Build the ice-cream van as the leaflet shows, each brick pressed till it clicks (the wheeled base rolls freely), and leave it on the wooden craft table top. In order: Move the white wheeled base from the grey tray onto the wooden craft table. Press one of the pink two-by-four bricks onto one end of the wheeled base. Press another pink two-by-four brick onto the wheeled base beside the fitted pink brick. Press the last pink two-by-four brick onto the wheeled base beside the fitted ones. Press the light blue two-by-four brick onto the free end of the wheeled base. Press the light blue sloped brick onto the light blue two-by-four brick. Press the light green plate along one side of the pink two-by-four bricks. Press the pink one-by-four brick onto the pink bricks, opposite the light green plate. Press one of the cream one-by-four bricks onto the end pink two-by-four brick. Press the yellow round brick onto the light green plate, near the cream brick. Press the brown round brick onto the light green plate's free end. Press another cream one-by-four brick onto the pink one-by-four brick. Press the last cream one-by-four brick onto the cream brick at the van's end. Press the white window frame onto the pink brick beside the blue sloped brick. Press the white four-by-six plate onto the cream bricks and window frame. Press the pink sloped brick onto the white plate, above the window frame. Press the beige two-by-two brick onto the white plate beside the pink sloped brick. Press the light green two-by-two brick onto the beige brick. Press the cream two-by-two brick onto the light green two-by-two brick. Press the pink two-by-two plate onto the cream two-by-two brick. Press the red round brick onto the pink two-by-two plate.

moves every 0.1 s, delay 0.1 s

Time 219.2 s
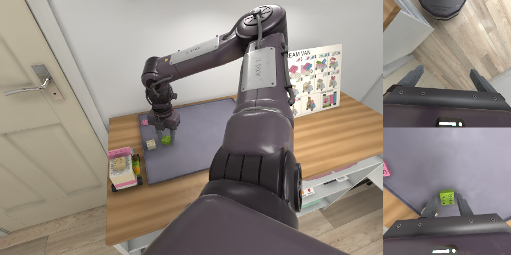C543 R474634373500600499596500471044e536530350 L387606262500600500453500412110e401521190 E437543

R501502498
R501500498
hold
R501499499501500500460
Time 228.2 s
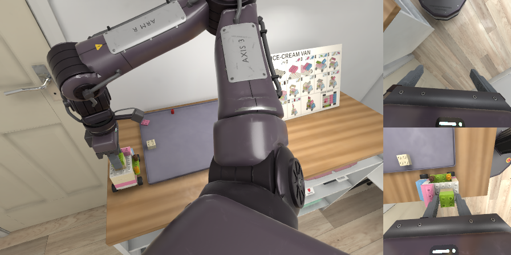C543 R445608329500600500529500404041e515513343 L387606262500600500453500412110e401521190 E437543

R501498499
R501489498
R501480501
R505475512
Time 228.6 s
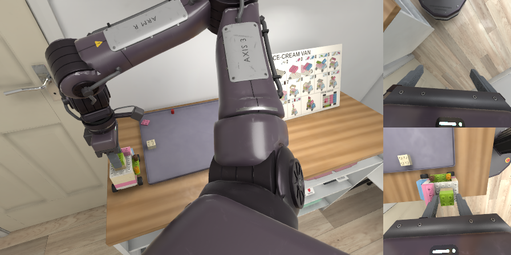C543 R445605329500600500529500404041e516513343 L387606262500600500453500412110e401521190 E437543

R509477525500499500503
R514489537e515496497
R517502544e513500499
R516513545501499500500
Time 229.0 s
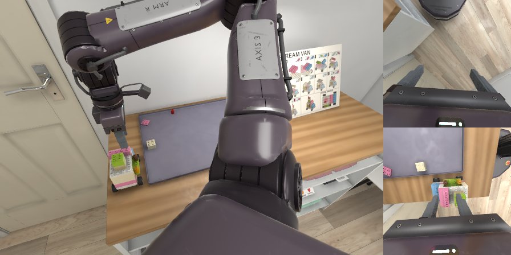C543 R450598342500600499530499405044e523511342 L387606262500600500453500412110e401521190 E437543

R515521543
R514528539
R513534533
R510538524501499500500
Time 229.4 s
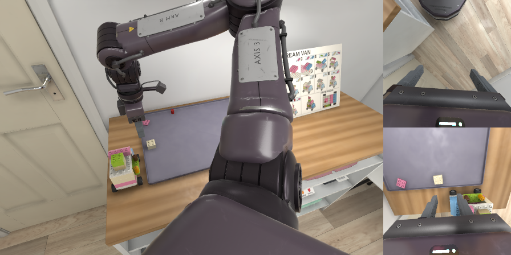C543 R457611362500600499531500405044e527517345 L387606262500600500453500412110e401521190 E437543

R507538516
R504531509
R502523503500499500500
R500511500
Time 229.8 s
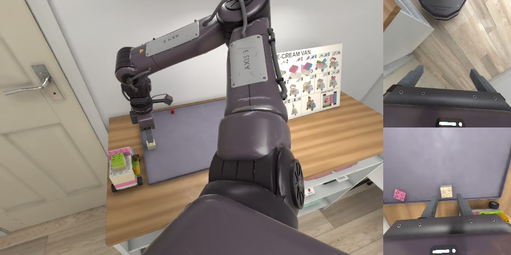C543 R459625367500600500532500405044e525522348 L387606262500600500453500412110e401521190 E437543

hold
hold
hold
R501504498
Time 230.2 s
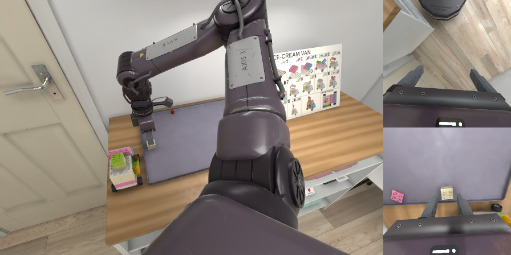C543 R459626367500600500533500405044e524523349 L387606262500600500453500412110e401521190 E437543

R500509499
R500514499
R500517499
R501513499
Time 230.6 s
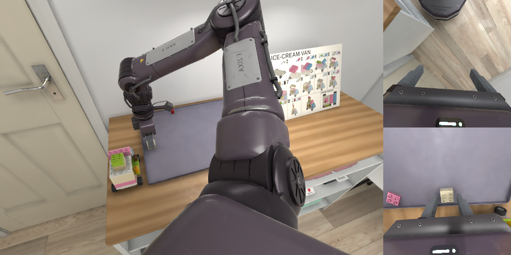C543 R459633367500600500533499405044e522525350 L387606262500600500453500412110e401521190 E437543

R501507499
hold
R501501498
R501500499501500500460
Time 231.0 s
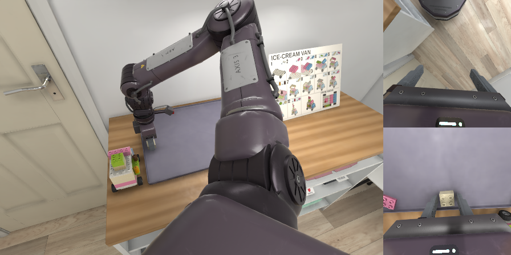C543 R459635367500600500533500405044e521526350 L387606262500600500453500412110e401521190 E437543

R501499499501500500460
R500499499500500500460
R500499499500500500460
R501499499500500500469
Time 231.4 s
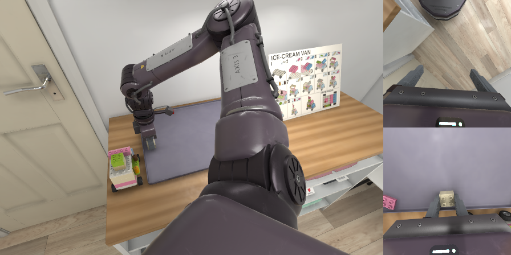C543 R459635367500600500533500405031e521526350 L387606262500600500453500412110e401521190 E437543

hold
R501497499
R501489498
R500478497
R499466494
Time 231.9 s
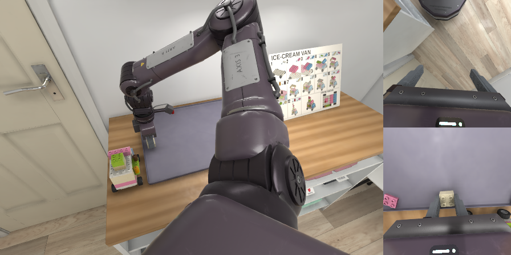C543 R459632367500600500532500405030e522526350 L387606262500600500453500412110e401521190 E437543

R497457489500501500500
R493454481
R490456473500501500500
R488461467
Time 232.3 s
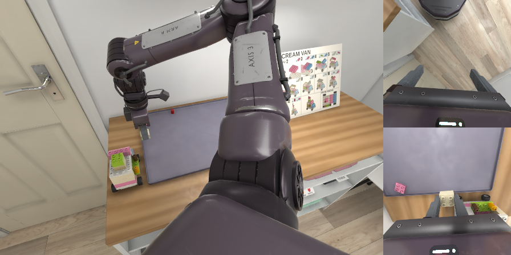C543 R456614361499600500531500405030e526519346 L387606262500600500453500412110e401521190 E437543

R486467462
R484473457500501500500
R483479454
R483486455499501500500
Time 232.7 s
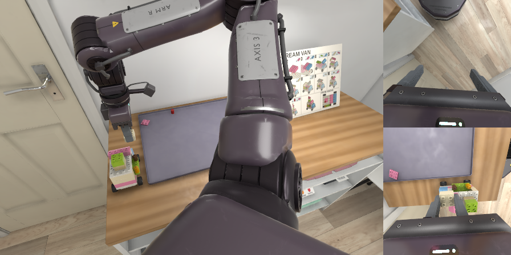C543 R449600344500600501530501405030e523512342 L387606262500600500453500412110e401521190 E437543

R484493458
R488500468
R493505480
R498504491
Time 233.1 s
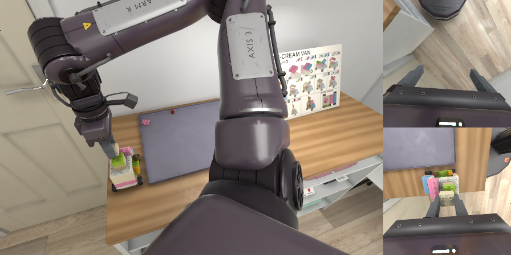C543 R443598329500600500529500404030e516507339 L387606262500600500453500412110e402521191 E437543

R500501497
hold
hold
R506500502
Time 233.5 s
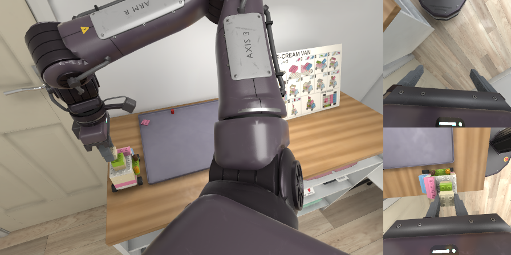C543 R442599327500600500529500404030e515508339 L387606262500600500453500412110e401521190 E437543

R510501503
R508502502
R503502500
R500502499
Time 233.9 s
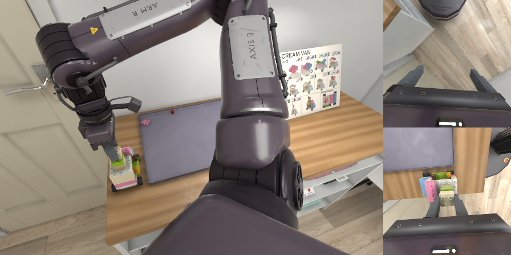C543 R445600329499600500529500404030e517509340 L387606262500600500453500412110e401521190 E437543

R500502499
R501502499
R501502499
R501502499
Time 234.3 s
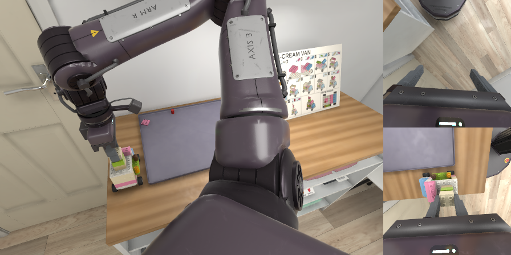C543 R445601329500600500529500404030e517509340 L387606262500600500453500412110e401521190 E437543

R501502499
R501504498
R501506498
R501508499
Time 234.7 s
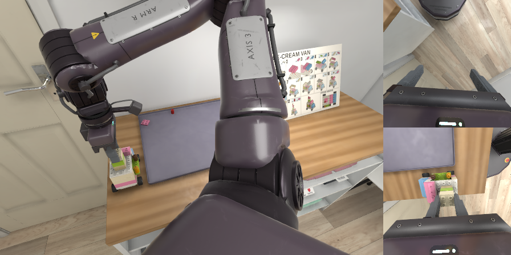C543 R445602329499600500529500404030e516509340 L387606262500600500453500412110e401521191 E437543

R501508499
R501508499
hold
R501505500
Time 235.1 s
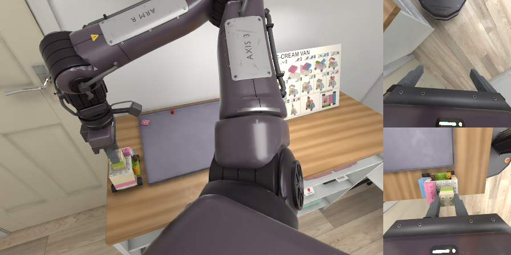C543 R444603329500600500529500404030e515509341 L387606262500600500453500412110e401521191 E437543

R501501501
hold
R501500499
hold
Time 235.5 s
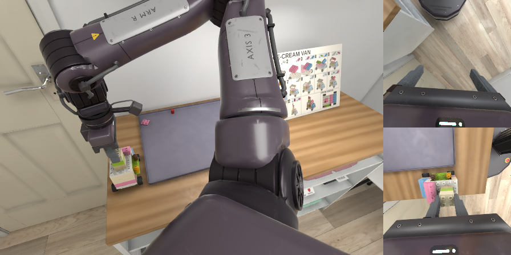C543 R445602329500600500529500404030e516509340 L387606262500600500453500412110e401521191 E437543

hold
hold
hold
R501500499500501500511
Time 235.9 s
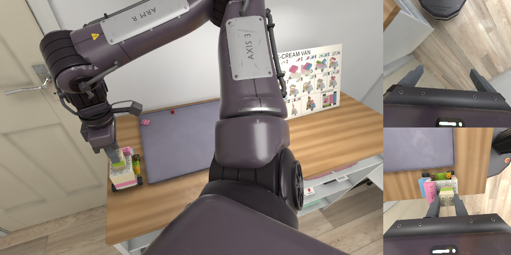C543 R445603329500600500529500404030e516509340 L387606262500600500453500412110e401521190 E437543

hold
R501500499500500500500
hold
hold
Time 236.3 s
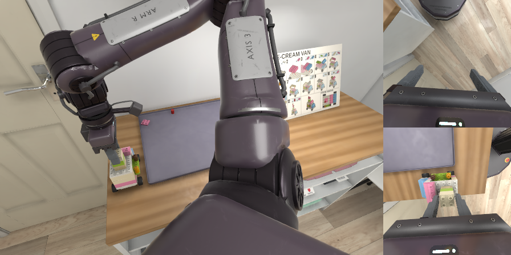C543 R445603329500600500529500404041e516509340 L387606262500600500453500412110e401521190 E437543

hold
R500498499
R500490499
R501481501
R501477512500503500503
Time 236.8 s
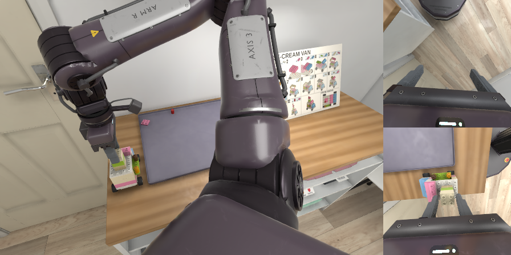C543 R445600329500600500529500404041e517509340 L387606262500600500453500412110e401521190 E437543

R502477525500505501500
R502485537500506502500
R502494546500508502500
R502501549500508501500e499509507
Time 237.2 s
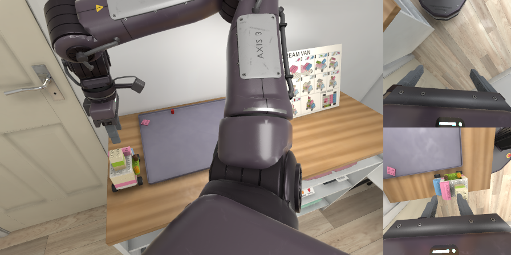C543 R445592342498600499521500402044e521508339 L387606262500600500453500412110e401521191 E437543

R502505549500508501500
R502509548500508502500
R503510547501508502500
R503513546501508502500
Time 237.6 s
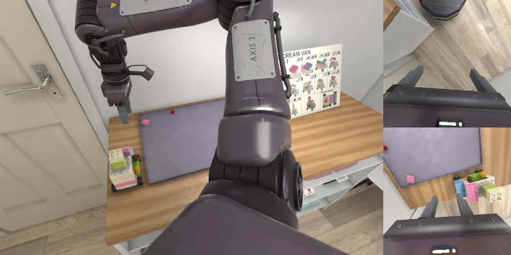C543 R447596367495600499507500400044e521512343 L387606262500600500453500412110e401521190 E437543

R502516545501508502500
R501520544501508502500
R502523542500508502500
R502527538500508502500
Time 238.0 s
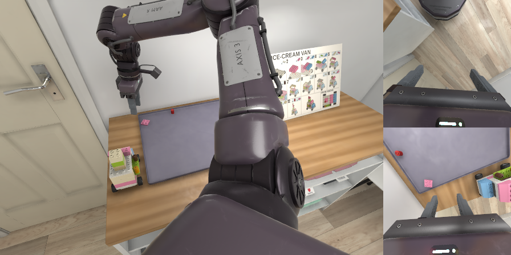C543 R447604385493600500496500400044e517516345 L387606262500600500453500412110e401521190 E437543

R501531534501508502500
R501535527501508502500
R501535519501507502500
R500529510501506502500
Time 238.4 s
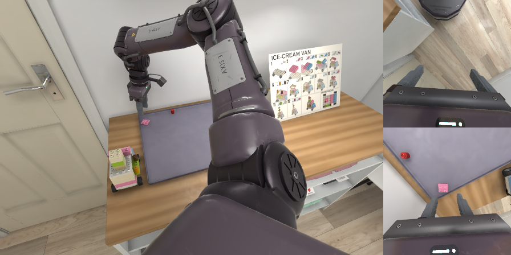C543 R448618399490600501484499401044e511525349 L387606262500600500453500412110e401521190 E437543

R500520503501506502500
R500510500
hold
hold
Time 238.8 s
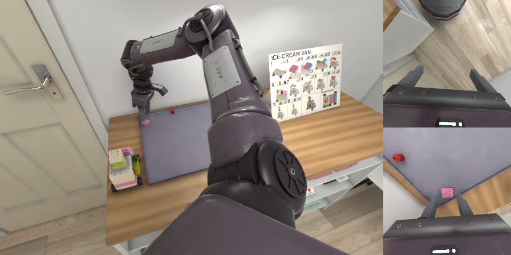C543 R448626402489599502478500402044e510530351 L387606262500600500453500412110e401521190 E437543

hold
R500509499
R500519499
R501520499
R501514499
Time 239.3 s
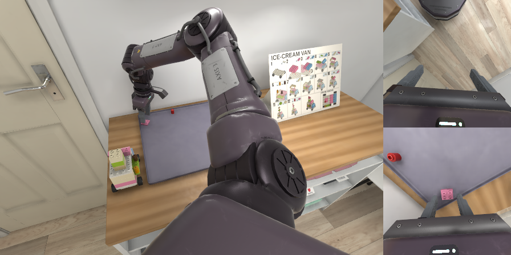C543 R448631402489599502478500402044e509532352 L387606262500600500453500412110e401521190 E437543

R501508498
R501503498
R501501498
hold
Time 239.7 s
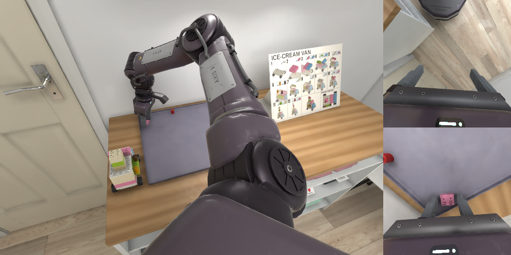C543 R448636402488599502478500402044e509535352 L387606262500600500453500412110e401521190 E437543

R500500499
R500499499500500500460
R501499498500500500460
R501498498501500500460
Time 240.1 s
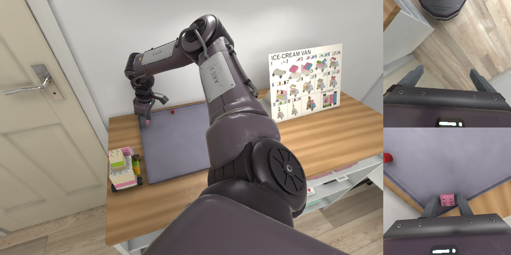C543 R448636402488599502478500402044e508535352 L387606262500600500453500412110e401521190 E437543

hold
R501499499500500500469
R501499499
R500497498
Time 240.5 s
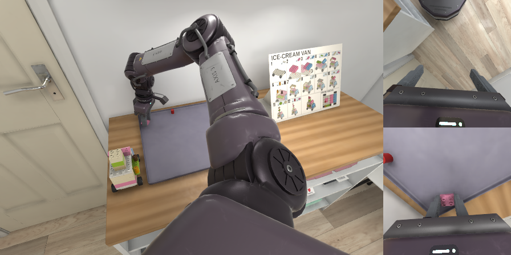C543 R448636402488599503478500402031e509535352 L387606262500600500453500412110e401521190 E437543

R500489498500498500500
R501480497500497500500
R501469492500495500500
R500461485500493500500
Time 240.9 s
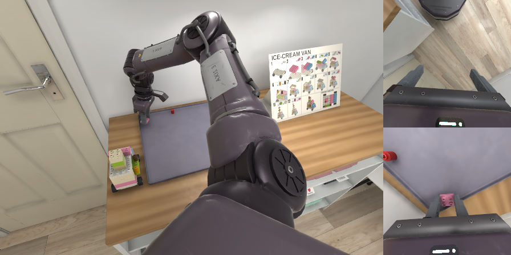C543 R448632401488599502480500402031e510533352 L387606262500600500453500412110e401521190 E437543

R499459477500493500500
R500461470500493500500
R500464464500493500500
R499468460500493500500
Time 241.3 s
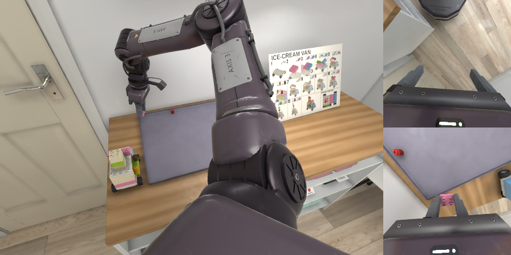C543 R447615392488599501491500400031e517524349 L387606262500600500453500412110e401521190 E437543

R498473457500493499500
R498476455499493499500
R498479453499492500500
R499482452499492500500
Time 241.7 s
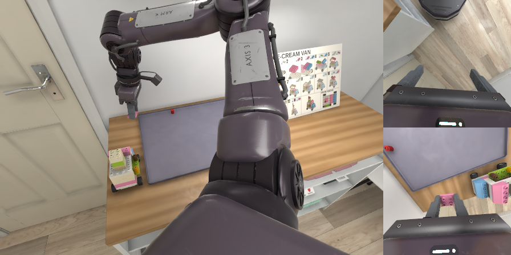C543 R446603374488599500502500400031e523518346 L387606262500600500453500412110e401521190 E437543

R499485451500493500500
R498487451500493500500
R498489451499493500500
R498492450499493500500
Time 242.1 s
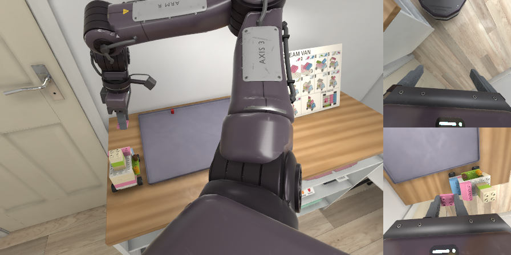C543 R445596353488599499514501401031e527514344 L387606262500600500453500412110e401521190 E437543

R499495453500492500500
R499498458500492500500
R499502469499494500500
R500505480499496500500
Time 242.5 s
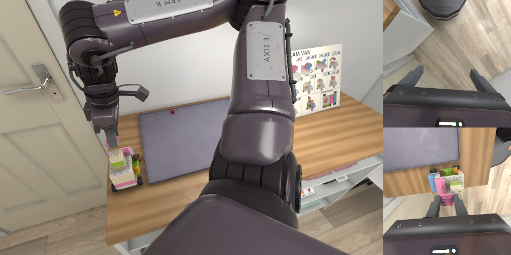C543 R444594333488599498525501403031e527512342 L387606262500600500453500412110e401521190 E437543

R500503490
R500500497500499500500
hold
hold
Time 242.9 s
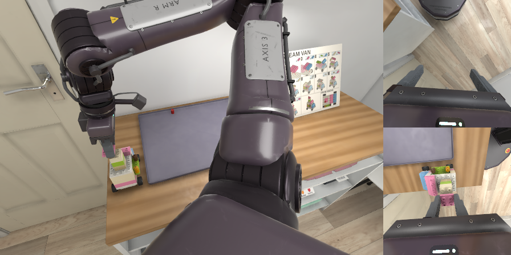C543 R444595328489599496529500404031e525511341 L387606262500600500453500412110e401521190 E437543

R506500501
R510502503
R507502502
R503502500
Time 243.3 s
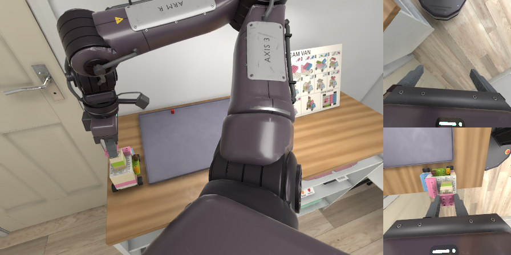C543 R446596329488599496529500404031e528512342 L387606262500600500453500412110e401521190 E437543

R501502499
R500502498
R501502498
R501502499
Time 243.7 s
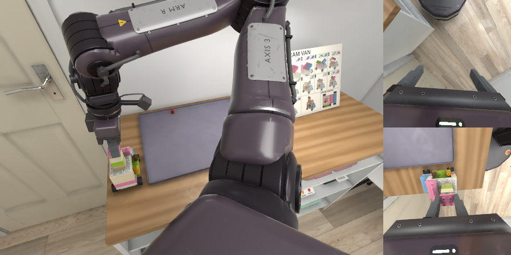C543 R446597329489599496529500404031e528513343 L387606262500600500453500412110e401521190 E437543

R501502499
R500502499
R501503498
R501506498
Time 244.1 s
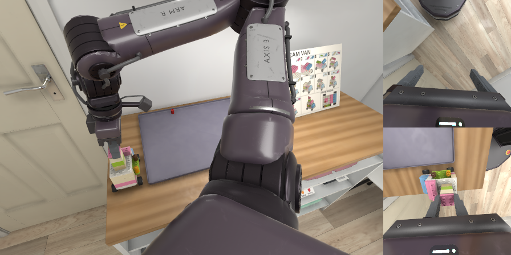C543 R446598329488599496529500404031e527513343 L387606262500600500453500412110e401521190 E437543

R501508499
R501508499
R501508499
hold
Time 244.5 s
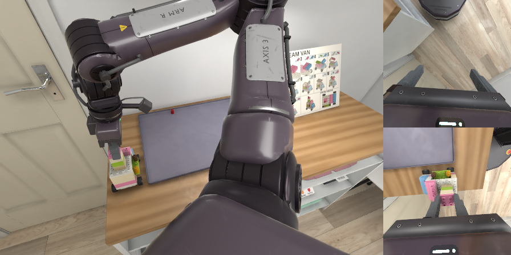C543 R446599329488599497529500404031e527514343 L387606262500600500453500412110e401521191 E437543

R501504500
R500501500
hold
R501500498
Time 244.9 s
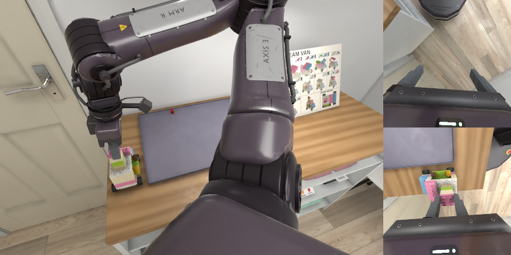C543 R446599329488599497529500404031e527513343 L387606262500600500453500412110e401521191 E437543

hold
hold
hold
R501500499500500500510
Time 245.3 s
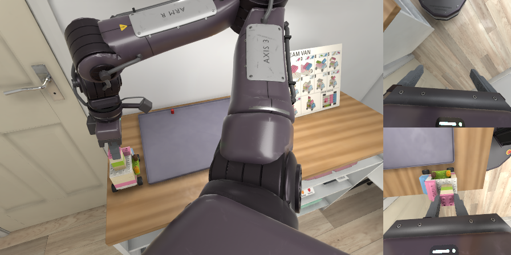C543 R446599329488599497529500404031e527513343 L387606262500600500453500412110e401521191 E437543

hold
hold
hold
hold
hold
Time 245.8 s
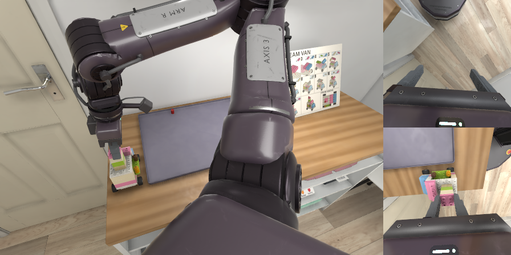C543 R446599329488599497529500404031e528514343 L387606262500600500453500412110e401521190 E437543

hold
hold
R500498499
R500489499
